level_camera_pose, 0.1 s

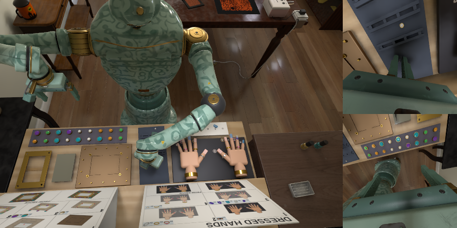R -390 650 407, 1 100 2, -100 1 -6, 110. L -51 878 216, 0 100 0, 89 0 -46, 11. Base. Camera 1682, 5 88 47, 100 -5 0
R403662352501600502400501494110 L487719304500600500589500454011 B500500500

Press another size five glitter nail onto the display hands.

L487714304500600500583500444009
